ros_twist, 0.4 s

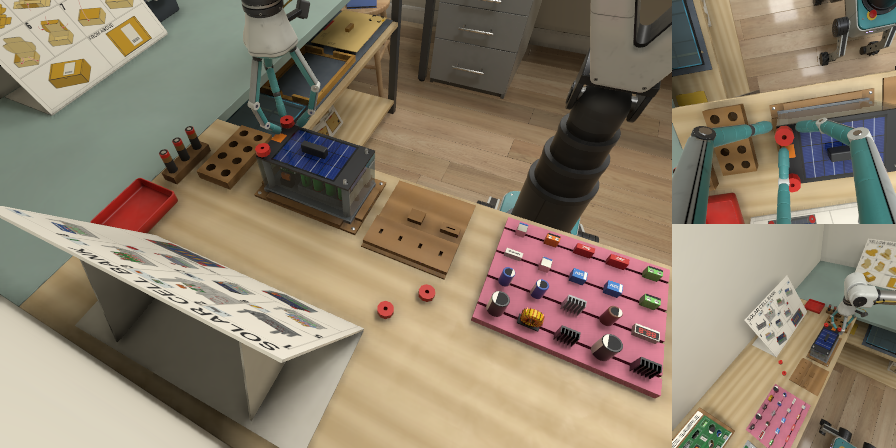R 386 -531 933, 0 0 -100, 65 76 0, 37, tips 0 -25 199, 21 12 199, -22 12 199. Base. Camera 872 -144 1409, -52 -32 -79, -45 89 -7

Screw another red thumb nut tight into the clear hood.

twist: {linear: {x: 0.000, y: 0.000, z: 0.001}, angular: {x: 0.01, y: 0.00, z: 2.18}}
gripper: {position: 0.037}
thumb: {thumb_x: 0.000, thumb_y: 0.000, thumb_z: 0.000}
index: {index_x: 0.000, index_y: 0.000, index_z: 0.000}
middle: {middle_x: 0.000, middle_y: 0.000, middle_z: 0.000}
cmd_vel: {linear: {x: 0.000, y: 0.000}, angular: {z: 0.000}}
